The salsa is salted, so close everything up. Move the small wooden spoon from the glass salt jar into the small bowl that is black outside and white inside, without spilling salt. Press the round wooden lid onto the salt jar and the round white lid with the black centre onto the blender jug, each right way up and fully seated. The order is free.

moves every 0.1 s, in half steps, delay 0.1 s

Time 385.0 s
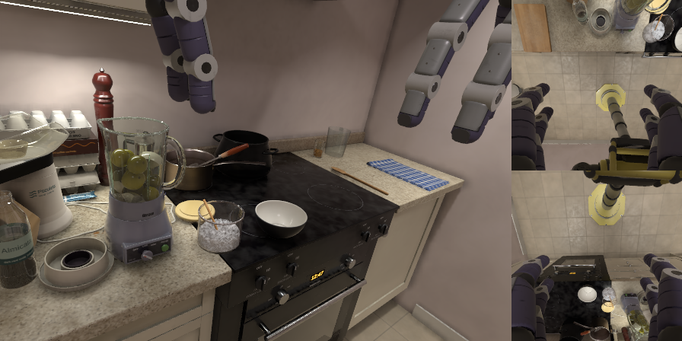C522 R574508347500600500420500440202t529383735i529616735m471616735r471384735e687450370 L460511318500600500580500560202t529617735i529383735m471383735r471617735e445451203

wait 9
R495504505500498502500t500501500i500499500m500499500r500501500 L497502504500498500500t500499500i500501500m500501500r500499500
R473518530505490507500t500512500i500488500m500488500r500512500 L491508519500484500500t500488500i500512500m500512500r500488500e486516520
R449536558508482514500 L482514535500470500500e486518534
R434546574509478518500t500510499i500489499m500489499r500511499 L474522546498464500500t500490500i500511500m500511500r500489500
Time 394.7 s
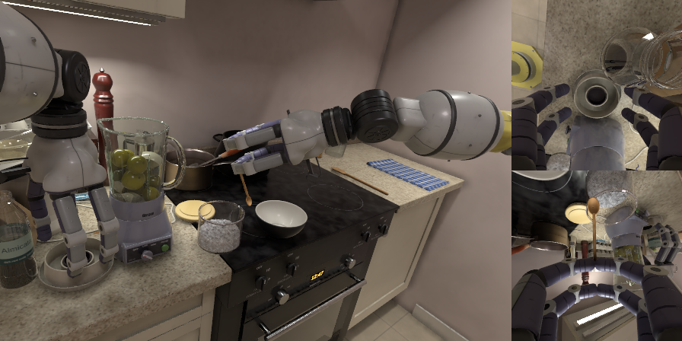C522 R496562431417546530464496407000t529485711i529509710m471511711r471490711e683526413 L419605380500600500422500563118t529572734i529428735m471428735r471572735e435504265

R542522538492536486500t500505497i500492495m500491495r500509495 L500526500
R542522538492536486500i500491495 L500524500
R542522538494536487500m500491495r500509495 L500514500
R544522538494536487500e474474496 L500506500t500494500i500506500m500506500r500494500
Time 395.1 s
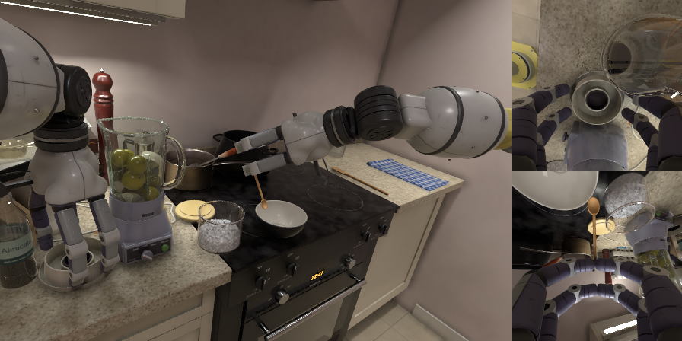C522 R504566439429554545444495417000t529486710i529509710m471510711r471490711e682525412 L419610380500600500422500563118t529572734i529428735m471428735r471572735e434506265

R542522538492536486500 Lt500488500i500512500m500512500r500488500
R540522537492536486500 Lt500488500i500512500m500512500r500488500
R537526535492532486500 Lt500490500i500511500m500511500r500489500
R535528534492530486500 Lt500501500i500502500m500503500r500497500
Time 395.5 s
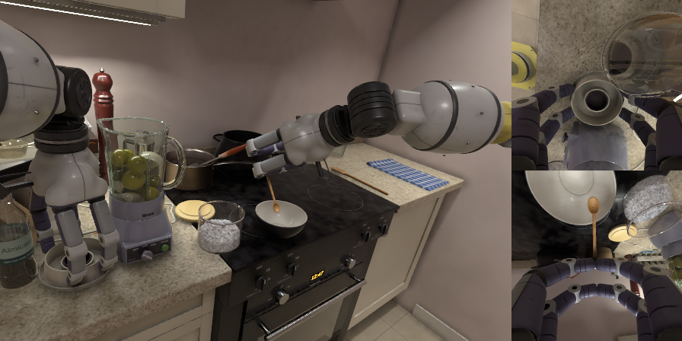C522 R514571447446562557425496434000t529486710i529509711m471510710r471490711e677521412 L419610380500600500422500563097t529561734i529439735m471437735r471563735e434506265

R527534531490526486500 L500500500t500497499i500506499m500509499r500492499
R518540525488520486500 Lt500494499i500511498m500514498r500487498
R508548522486512485500 Lt500493499
R501552518484508487500t500504498i500492495m500492496r500508496e464504498 L500498500
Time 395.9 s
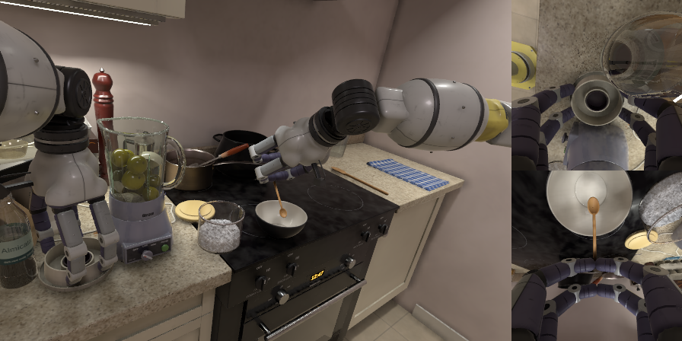C522 R520581454463572558415499447000t529486710i529509711m471510710r471490711e669521411 L419610380500600500422500563094t530560734i529440734m471438734r471563734e434506265

R497552516484504489500i500493496m500493496r500507496 L502490498i500509499m500512499
R494554511484502489500i500492495m500492496r500508496 L505478493
R496550510484500489500i500493496m500493496r500507496 L511468484
R495542507487500492500t500502499i500496497m500496498r500504498 L517462472
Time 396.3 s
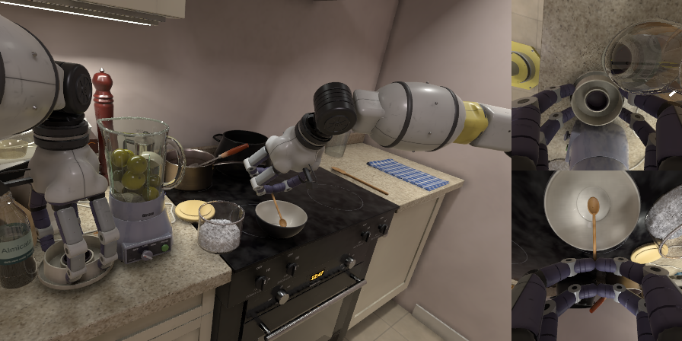C522 R519592456470581550414500449000t529486711i529509711m471510711r471490711e663523411 L420607379500600500422500563094t530560734i529440734m471438734r471563734e434505264

R495530505491500494500i500495497m500495498r500505498 L520460467
R497524504492500497500i500496497 L523458463
R500514502 L523456463
Rt500501499i500497498m500496498r500504498 L525454464
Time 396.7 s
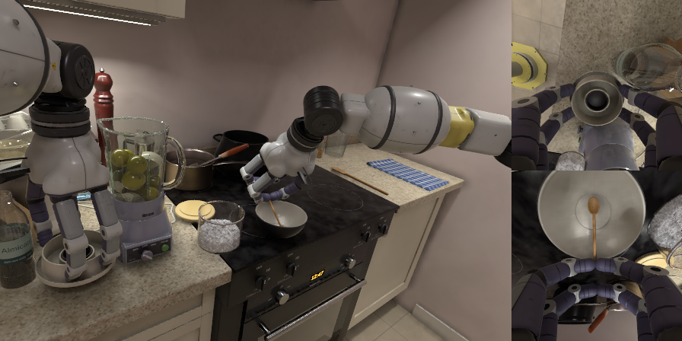C522 R519599457473586544414499449000t529485711i529509711m471511711r471489711e659527411 L424599372499600501422499563094t530560734i529440734m471438734r471563734e431497256

Ri500499499m500499499r500501499 L527442462
R500498500t500499500i500501500m500501500r500499500 L527432460
Rt500497500i500503500m500503500r500497500 L529420460
Rt500493500i500509500m500508500r500492500 L529416460
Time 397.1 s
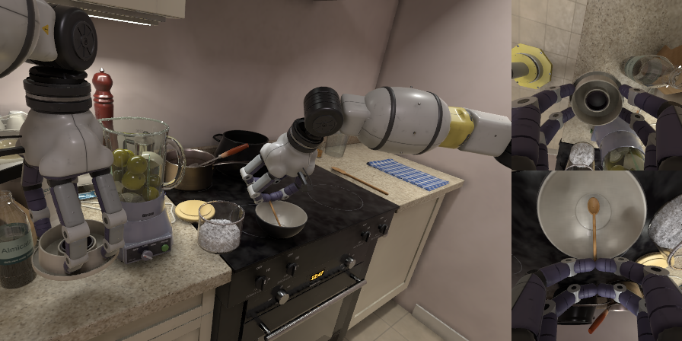C522 R519599457473586544414499449000t529485710i529510710m471512711r471488711e659527411 L430586364499600501422498563094t530560734i529440734m471438734r471563734e430489247

R500500500t500493500i500513500m500511499r500489499 L531410461
R500500500500500498500i500510500 L529416462e511458471
L516448476
Rm500501500
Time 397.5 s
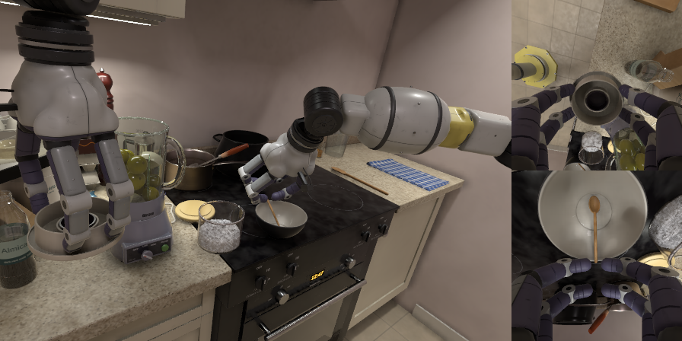C522 R519598457473586544414500449019t529478710i529522710m471522710r471478711e659527411 L436568356499600502422498563094t530560734i529440734m471438734r471563734e431480238

hold
hold
R500472498t500495500i500506500m500506500r500495500 L510496500510498492500t500490499i500515499m500518498r500481498
R501444496500500502500t500485503i500518507m500518507r500483507e505468495 L520494501523496484500t500476495i500534493m500537492r500462492
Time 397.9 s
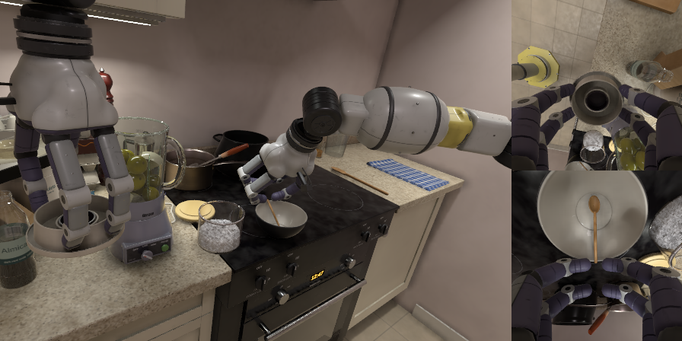C522 R519599457474586544414500449020t529477710i529523710m471523710r471477711e658527411 L436568356500600501422500563094t530560734i529441734m471438734r471563734e431479237

R496432485497500506500t500482515i500522521m500522521r500478521 L519494497530496477500t500462490i500554484m500557483r500442483
R493440468494500509500t500465523i500535522m500535522r500465522 L519494497530498477500t500461490i500555483m500559482r500440482
R490450452493502517500t500461518i500532513m500532513r500468513 L520496501532496477500i500555483m500559482
R487452433492502525500t500459508i500539505m500539505r500461505 L520498501532496477500
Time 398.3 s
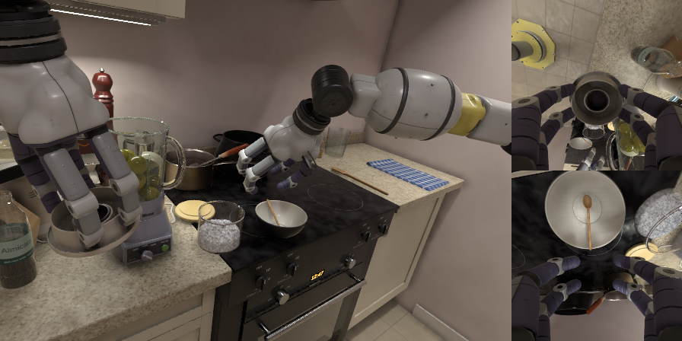C522 R517585453468585542414494449085t529445731i529556732m471556732r471444733e661521410 L441567357514597522420498560090t530558733i529442734m471439734r471561734e423484223

R484456416489500529500t500475501i500529501m500529501r500471501 L521496497531496475500t499464491r500442483
R481458411486498532500e550510507 L520498499531496475500i500554484m500558483
R480462413484498532500t500495500 L520500501531498475500
R481460411484498532500t500497500 L520498501531498475500t499465491i500553484m500557483r500443483
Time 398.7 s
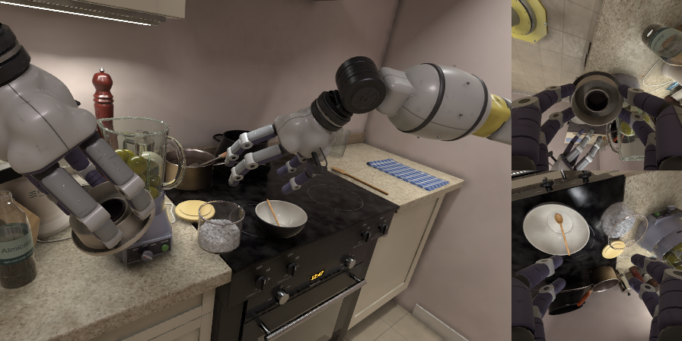C522 R513575435451579537417471451151t529412735i529589735m471589734r471411735e670522412 L447566358527586543418497557090t530558733i529442734m471439734r471561734e414495206

R481458409486498532500r500499500 L520500499530496477500
R481458409486498532500 L520498501532496477500
R481460409486498532500e532524503 L522500500533498475500e479566433
R479460409486498534500e526524502 L522500500533498475500e482568438
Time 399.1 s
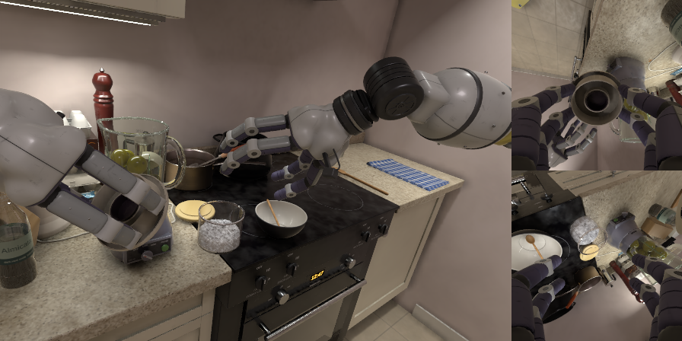C522 R509565415434568530427448456154t529410735i529590734m471590734r471410735e678526413 L452565360538569562416497554090t530558733i529442734m471439734r471561734e408507192

R478460407486498534500 L522500502533496475500
R479462409486498532500 L522498502530496477500
R479462411486496532500 L522502502530498477500
R479462411486496534500 L522502502532498477500
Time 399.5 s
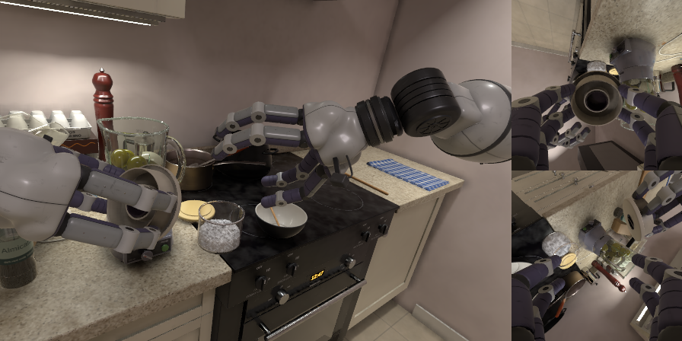C522 R504555395419553525441428462154t529410735i529590734m471590734r471410735e681531413 L457564361545547576414499552090t530558733i529442734m471439734r471561734e405521181

R480464417488498532500 L520502501530496477500e493574470
R481468424489498529500 L518500501528496478500e495572473
R486476441492498523500 L516500503523498482500e495572481
R493490470 L514504502519498485500e497566491
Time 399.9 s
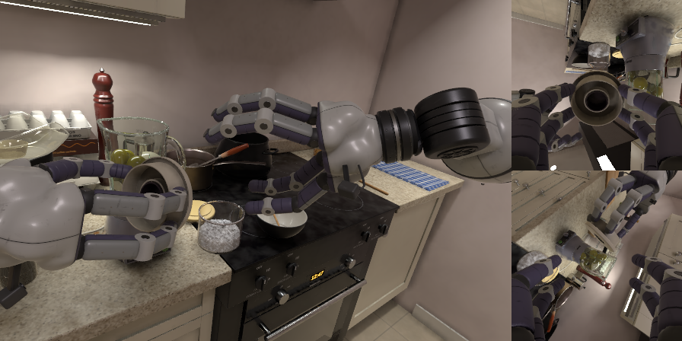C522 R499547377409537521458415469154t529410735i529590734m471590734r471410735e678541414 L462563362548525584413501549090t530558733i529442734m471439734r471561734e403535175

L512502502518498487500e497562493
L512500502516498489500
L512502502516498489500
L510502502514500488500
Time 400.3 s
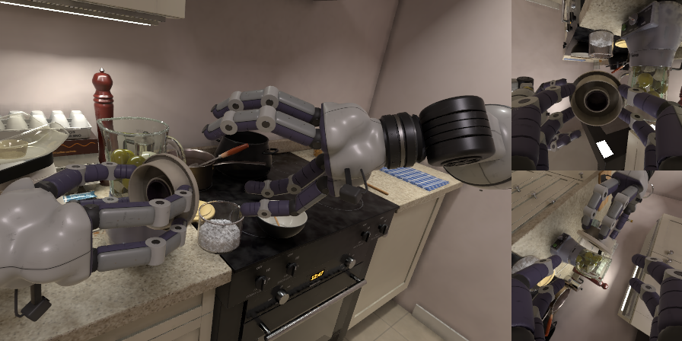C522 R499546375408534520461413469154t529410735i529590734m471590734r471410735e677544414 L465563363548509587412502548090t530558733i529442734m471439734r471561734e403550174

R500500502 L510502502514498490500
L510500502516498491500e506570499
L512500502516498489500e508574499
L511502504514498488500
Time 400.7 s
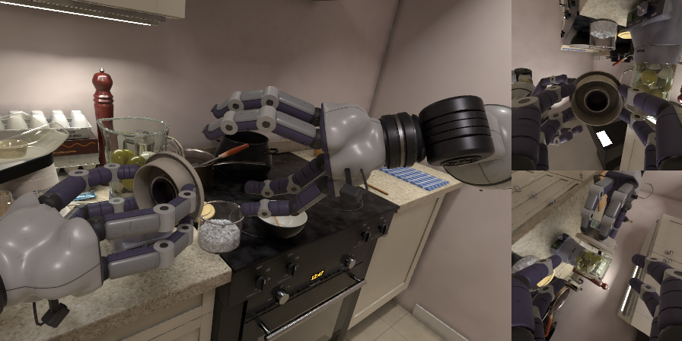C522 R499546375408534520461413469154t529410735i529590734m471590734r471410735e677544414 L466562363548499588412503548090t530558733i529442734m471439734r471561734e404559174

L513502504514498490500
L512500502516498491500
L512500502516498489500e521588510
L512502502516498489500e523588508
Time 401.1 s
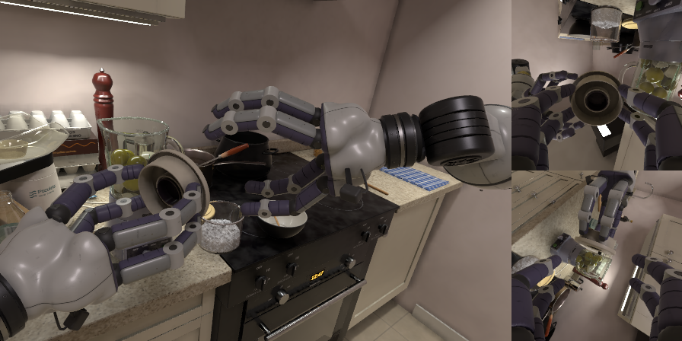C522 R499546375408534520461413469154t529410735i529590734m471590734r471410735e677544414 L469562364546488588412504547090t530558733i529442734m471439734r471561734e406574174

L515500505518498487500e530600513
L517502505519498485500
L517502505521498485500
L521504506525496482500e560636527
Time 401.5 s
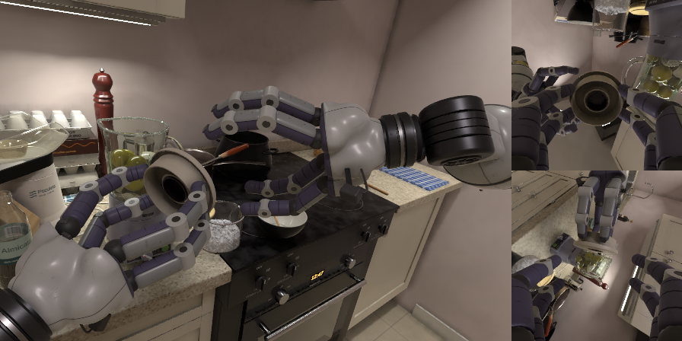C522 R499546375408534520461413469154t529410735i529590734m471590734r471410735e677544414 L471561365544473586412506547090t530558733i529442734m471439734r471561734e411592177

L523502508528496478500e577648534
L515502507521496483500e566616528
Le538560513
L504498499
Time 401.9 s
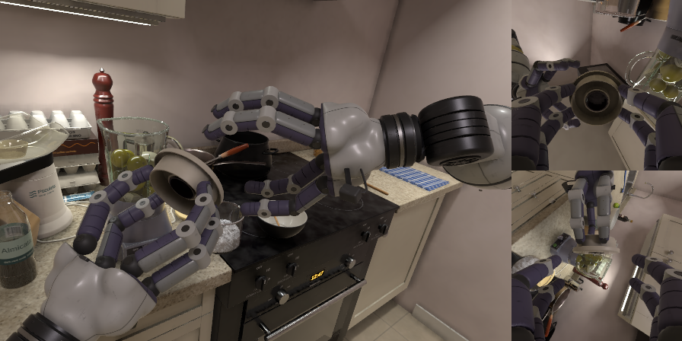C522 R499546375408534520461413469154t529410735i529590734m471590734r471410735e677544414 L474561366538456581411508546090t530558733i529442734m471439734r471561734e423616182

hold
hold
hold
R479508504
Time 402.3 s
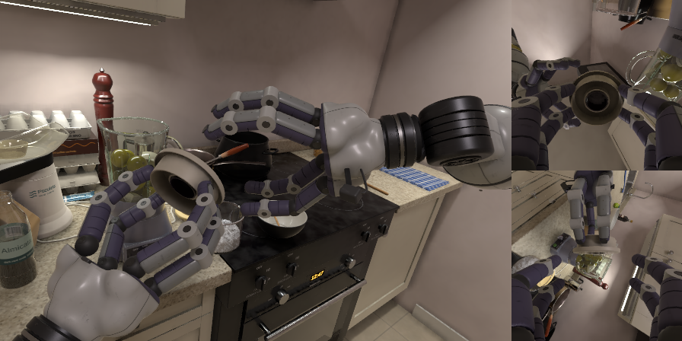C522 R499546375408534520461413469154t529410735i529590734m471590734r471410735e677544414 L475561366537456581411509546090t530558733i529442734m471439734r471561734e425619182

R458516511498500500500
R447520513
R449518512e458506497 L500500500
R458514509
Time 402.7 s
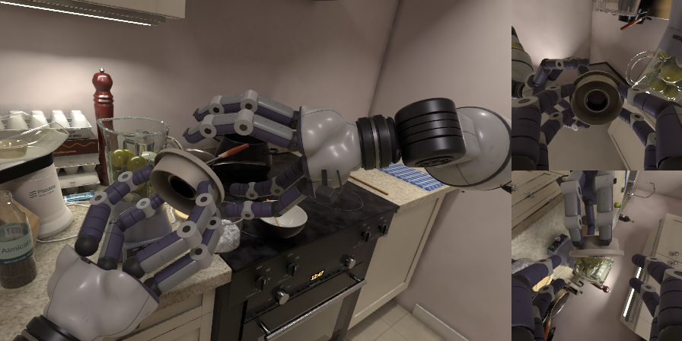C522 R489550378408535519461413470154t529410735i529590734m471590734r471410735e669546414 L475561366537455581411509546090t530558733i529442734m471439734r471561734e425619182

R464514508498500500500
R468512509
R473508505500500502500
R486504502
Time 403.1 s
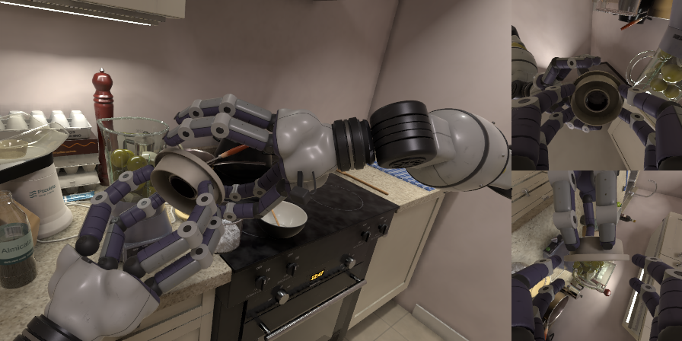C522 R482552379408535519461413471154t529410735i529590734m471590734r471410735e664547413 L475561366537455581411509546090t530558733i529442734m471439734r471561734e425619183

R496502501
hold
Rt500507500i500494500m500493500r500506500
Rt500513500i500488500m500487500r500512500
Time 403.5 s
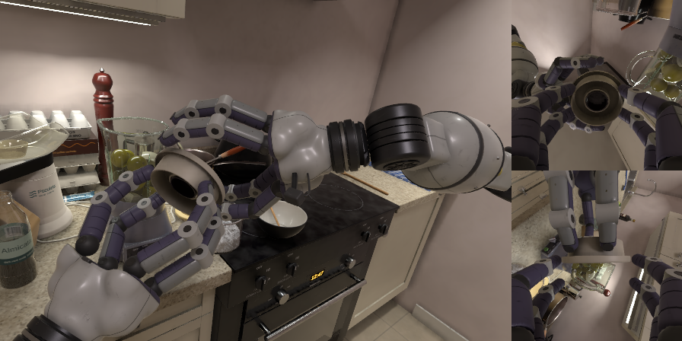C522 R481552379408534519461413471152t529412735i529589734m471589734r471411735e662548413 L475561366538456581411509546090t530558733i529442734m471439734r471561734e425619183

Ri500488500m500487500r500512500
Ri500488500m500488500r500512500 Li501553484m501557483r501443483
Rt500500501i500490501m500490501r500509501 Li501553484m501557483r501443483
Rt500518500i500466498m500469498r500531498 Li501553484m501557483r501443483
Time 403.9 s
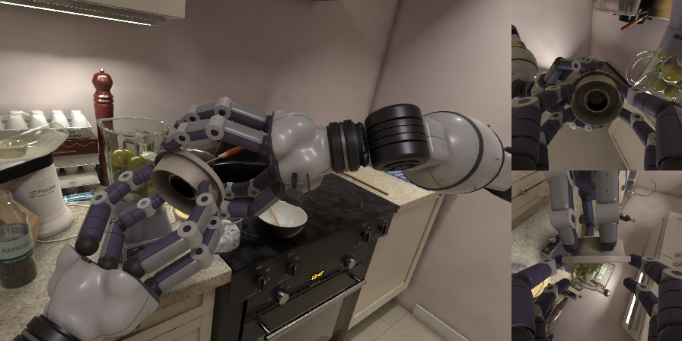C522 R481552379408534519461413471134t529419735i529578734m471572734r471426735e662548413 L475561366538456581411509546090t530558733i529442734m471439734r471561734e425619182

Rt500536497i500445492m500449491r500551492 Li501553484m501557483r501443483
Rt500543495i500439488m500450488r500551488 Li501553484m501557483r501443483
Rt500544495i500433485m500463489r500537489 Li501553484m501557483r501443483
Rt500544495i500440489m500492499r500508498 Li501553484m501557483r501443483
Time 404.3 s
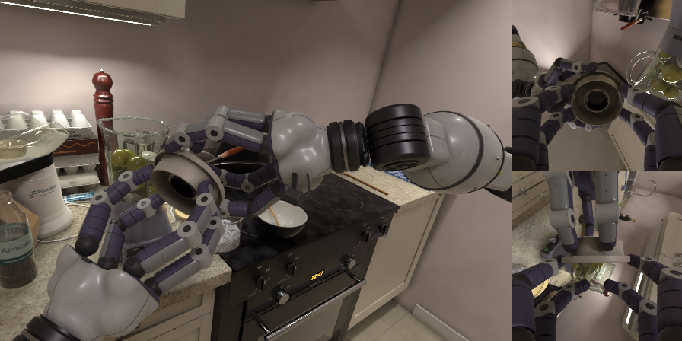C522 R481552379408534519461413471130t529421735i529576735m471521725r471478726e662548413 L475561366538456581412509546090t530558733i529442734m471439734r471561734e425619182

Rt500537496i500448492m500511505r500488505 Li501553484m501557483r501443483
Rt500531498i500457495m500522508r500477508 Li501553484m501557483r501443483
Rt500524499i500465497m500524507r500475507 L500500500502498500500i501553484m501557483r501443483
Rt500517500i500474499m500524505r500476505 Li501553484m501557483r501443483
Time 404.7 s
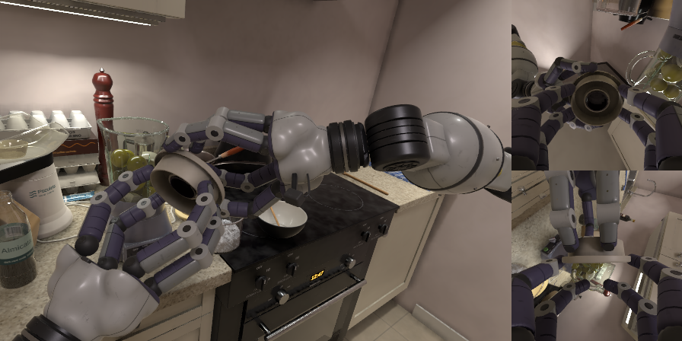C522 R481553379408534519462413470130t529422734i529578735m471530730r471468730e662548413 L475561366537456581412509546090t530558733i529442734m471439734r471561734e425619182

Rt500514500i500478499m500521503r500480503 Li501553484m501557483r501443483
Rt500512500i500480499m500515501r500485501 Li501553484m501557483r501443483
Rt500511500i500481500m500510501r500490501 Li501552484m501557483r501443483
Ri500482499r500494500 Li501552484m501557483r501443483
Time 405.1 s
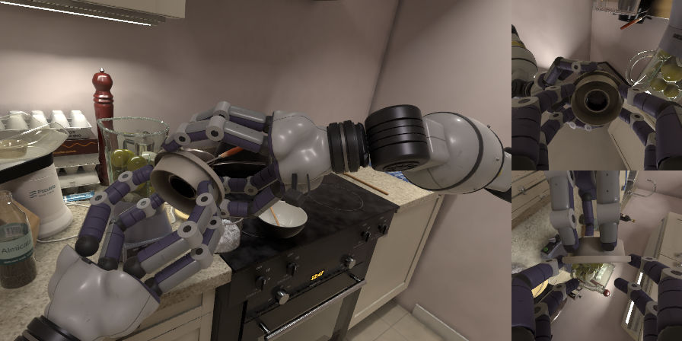C522 R481553379408534519462413470131t529422734i529578735m471555734r471444734e663548413 L475561366537455581411509545090t530558733i529442734m471439734r471561734e426620182

Rt500510500m500504500r500496500 L500500500500500500500t499473495i501540490m501544490r501456490
Ri500483500m500503500r500497500 Lt500491499i500514498m500515498r500485498
Ri500484500 Lt500501500i500499500m500499500r500501500
Rm500502500r500498500 Lt500503500i500497500m500497500r500503500
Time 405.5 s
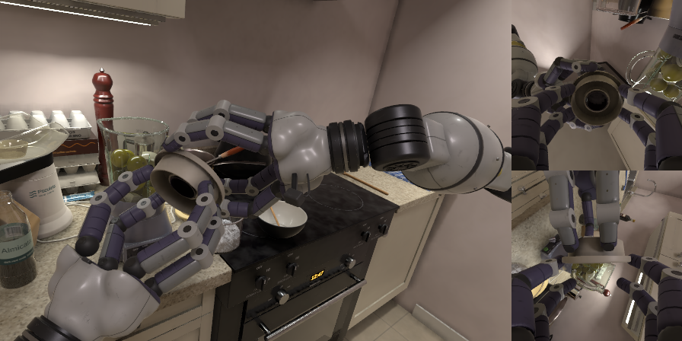C522 R481552379408534519461413470132t529421734i529578734m471560734r471439734e662548413 L475561366537455581411509545092t530559734i529441734m471438734r471562734e425620182

Rt500511500i500483500m500499500r500501500 Lt500505500i500496500m500496500r500504500
Rt500512500i500481500m500498500r500502500 Lt499517500i500483500m500485500r500515500
Rt500513500i500479500m500496500r500504500 Lt499516500i500481500m500485500r500515500
Lt500509500i500489500m500492500r500508500
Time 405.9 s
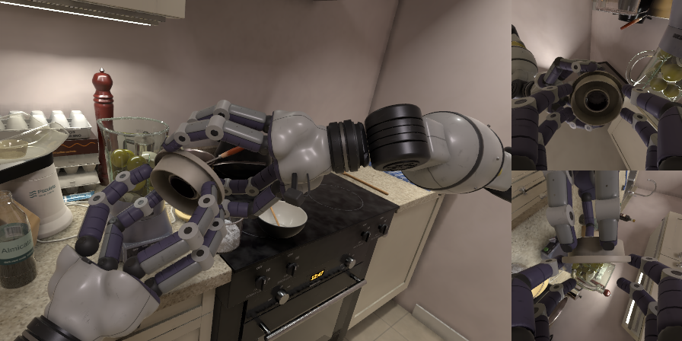C522 R481553379408534519461413471132t529421734i529578734m471559734r471439734e662548413 L475561366537455581411509545116t530571734i529430734m471428734r471572734e426620183

Rt500512500i500481500m500499500r500501500 Lt500501501i500498500r500500501
Rt500511500i500482500m500502500r500499500 Li500502500m500502500r500498500
Ri500483500r500497500
Rm500503500
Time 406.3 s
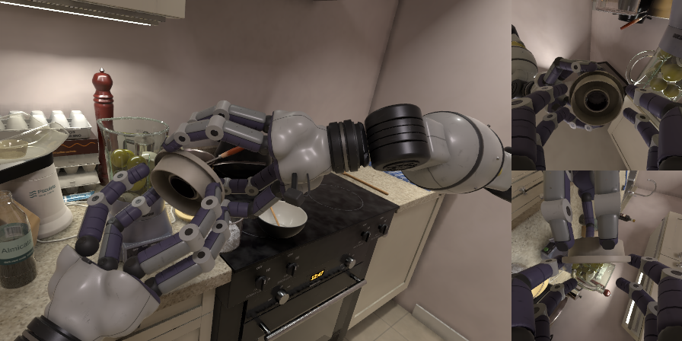C522 R481553379408534519461413471132t529421734i529578734m471558734r471440734e662548413 L475561366537455581411509545126t530575735i529424734m471424734r471576735e426620183

Rt500510500i500484500r500497500
Rm500502500
Rm500501500r500499500 L498502498
Rt500512500i500481500m500498500r500502500 L494508489
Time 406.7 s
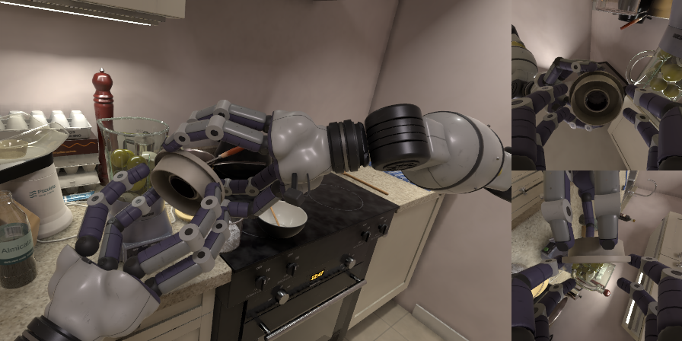C522 R481553379408534519461413471132t529421734i529578734m471560734r471438734e662548413 L475561366537455581411509545126t530575735i529424734m471424734r471575734e426620183

Rt500514501i500479500m500496500r500504500 L488514476e495488471
Rm500495500r500505500 L481522458e494484450
Ri500480500m500498500r500502500 L475530447e497484437
Rt500512500i500481500m500501500r500499500 L470538436e500482427
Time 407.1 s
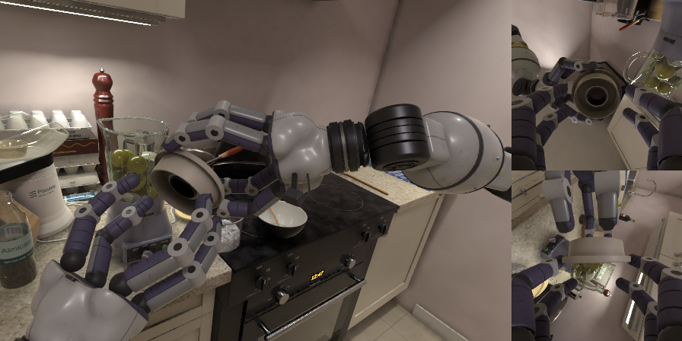C522 R481553379408534519461413471131t529421735i529578735m471557734r471442734e662548413 L472565359537455582411509545126t530575735i529424734m471424734r471575734e425618176

Rt500511500i500482500m500503500r500497500 L470534438e502480431
Ri500483500m500503500 L482520460e501488460
Rt500510500m500503500r500497500 L494506487e500496488
Ri500484500 Le502502502
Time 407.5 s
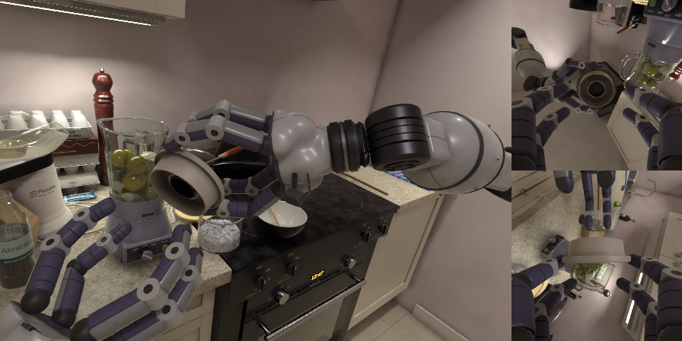C522 R481553379408534519461413471132t529421735i529578735m471559734r471439734e662548413 L467571348537456582411509545125t530575735i529424734m471424734r471575734e425614162

Rm500502500
Rt500511500i500482500m500499500r500501500 L500500500
Rt500513500i500480500m500496500r500504500
Rt500514500i500478500m500495500r500505500
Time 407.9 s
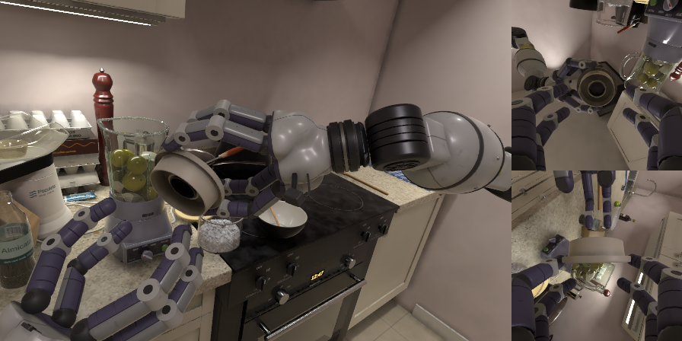C522 R481553379408534519461413471132t529421735i529578735m471560734r471438734e662548413 L467570348537455581411509545125t530575735i529424734m471424734r471575734e425614163

R489484502509500495500i500479500m500497500r500503500 L500500500
R467458504522500490500t500512500i500481500m500501500r500499500
R449440503531500485500i500482500r500498500
R444432505534500481500t500511500i500483500m500503500r500497500e425390475
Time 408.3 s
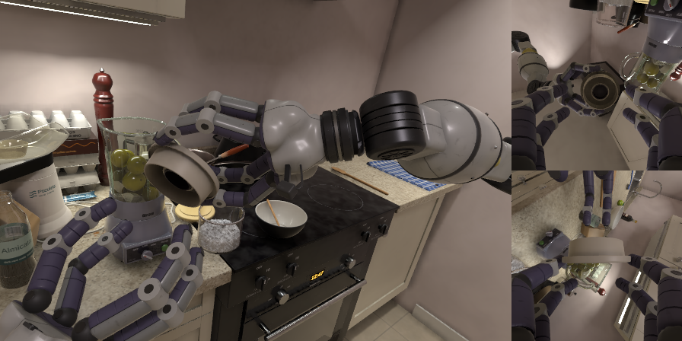C522 R476547380409536522458418461132t529421735i529578735m471557734r471441734e658542412 L467570349537455581411509545125t530575735i529424734m471424734r471575734e425614163

R446432507534502481500m500503500r500497500e430388470
R446432509535502484500t500510500i500484500m500503500
R446432507535500484500r500498500
R446432507535500484500t500511500i500483500m500500501r500500501
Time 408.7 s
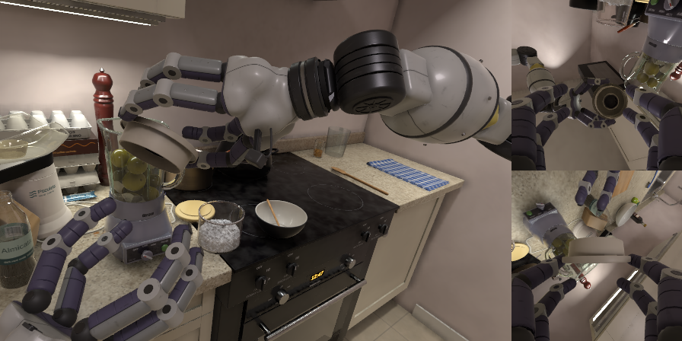C522 R464533382414540532449437442132t529421735i529578735m471560734r471438734e643520406 L467570348537455581411509545125t530575735i529424734m471424734r471575734e426615163

R450436508533502485500t500513500i500480499m500497500r500503500
R447438511535502486500t500514500i500478499m500494499r500506499e442424449
R449450524535500486500m500495499r500505499
R454462541535500486500t500513500i500480500m500499500r500501500
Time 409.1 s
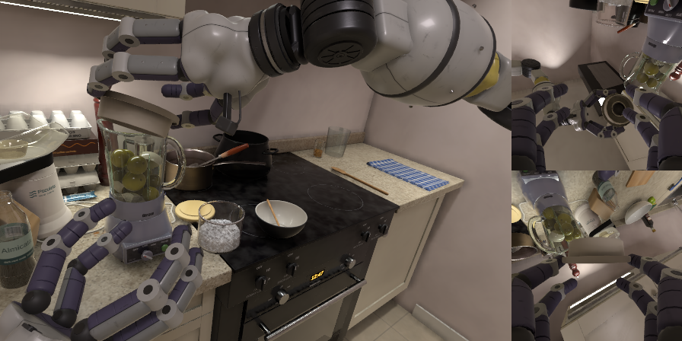C522 R452519386420540544442464427131t529421735i529578735m471556734r471443734e627500394 L467570348537455581411509545125t530575735i529424734m471424734r471575734e426615163

R459482562535500486500t500512500i500481500m500502501r500497501
R462498577535500486500t500511500i500482500m500504501e472482477
R467510586533500487500i500483500r500496500e476492484
R475518577528500491500t500510500m500503500e481504493
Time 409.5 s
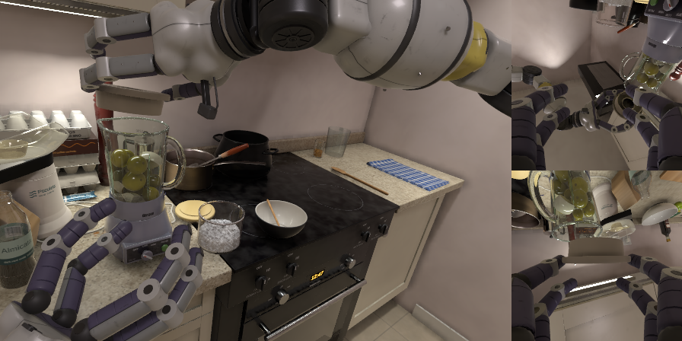C522 R444517399424538552440488421132t529421734i529578735m471558735r471440735e622496389 L467570348537455581411509545125t530575735i529424734m471424734r471575734e426615163

R484530558519502493500i500484500
R493538531511502498500r500499500
R498534510t500512500i500481500m500498500r500502500
R502518502t500513500i500479500m500496500r500504500
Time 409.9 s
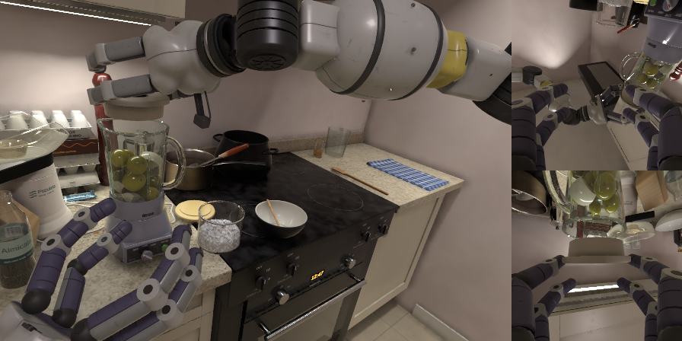C522 R441523409426535557439500420132t529421734i529578735m471560735r471438734e618498388 L467571348537455581411509545125t530575735i529424734m471424734r471575734e426614163

Rt500514500i500478499m500495499r500505499
R500502498t500513500i500479499m500498499r500502499
Rt500512500i500481499m500501500r500499500
Rt500511500i500482499m500503500r500497500
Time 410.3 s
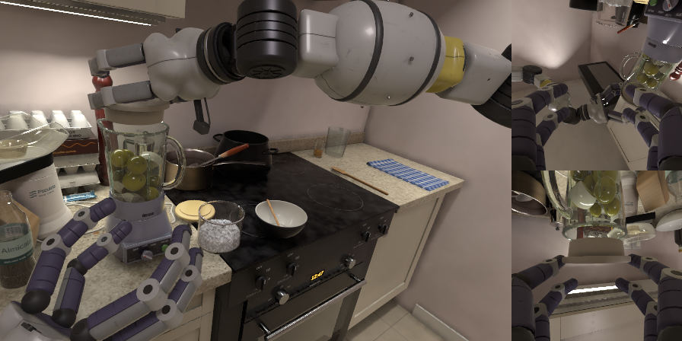C522 R441524409426534557439500421131t529421734i529578735m471556734r471442734e618499388 L467571348537455581411509545125t530575735i529424734m471424734r471575734e425614163

R500502500t500510500i500483500m500504501r500496501
R500510502i500484500
R501522504502498500500m500503500
R501530506m500501500r500499500
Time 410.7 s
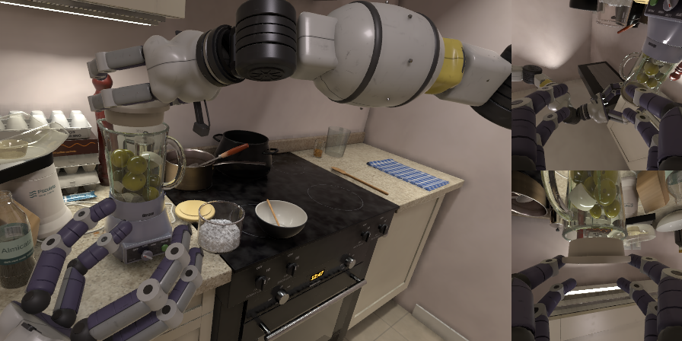C522 R441526409426535557439500421132t529421734i529578734m471560735r471438735e618500388 L467570348537455581411509545125t530575735i529424734m471424734r471575734e425614163

R501532504t500511500i500482500m500499500r500501500
R500530500t500513500i500479500m500496500r500504500
R500528498t500514500i500478499m500495499r500505499e498508502
R502524500t500513500i500479499m500497499r500503499
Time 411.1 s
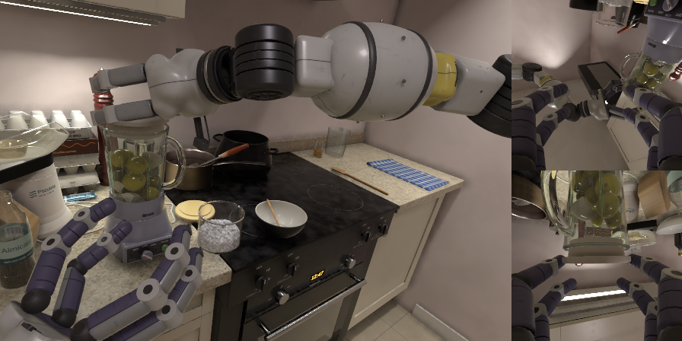C522 R441533410425534557440500420131t529421734i529578734m471558734r471441734e618504390 L467571348537455581411509545125t530575735i529424734m471424734r471575734e425614163

R500516500t500512500i500481500m500501500r500499500
Rt500511500i500482500r500497501
R500504500t500508500i500487500r500498500
R500500502t500503500i500495500m500499500r500501500
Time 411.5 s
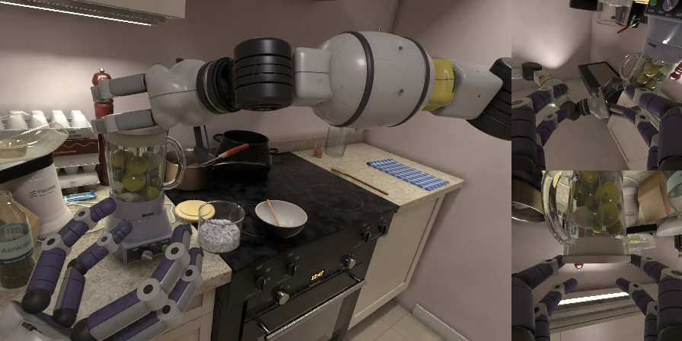C522 R441536410425534557440500420132t529421734i529578734m471558734r471440735e618505391 L467570348537455581411509545125t530575735i529424734m471424734r471575734e425614163

Rt500499500i500501500m500500499r500501499
Rt500497500i500503500m500502499r500498499
Rt500495500i500504500m500505500r500495500
Rt500483500i500516500m500527501r500472501
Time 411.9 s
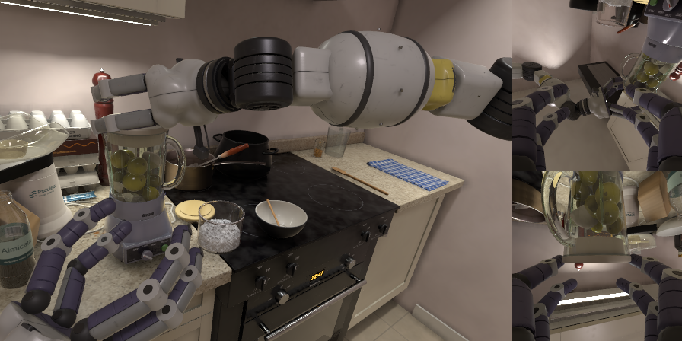C522 R441536410425534557440500420137t529419734i529581734m471559733r471440734e618505391 L467570348537455581411509545125t530575735i529424734m471424734r471575734e425614163

Rt500489500i500514500m500528501r500473501
Rt500498500i500506500m500522500
Rt500505500i500496500
Rt500504500i500494500
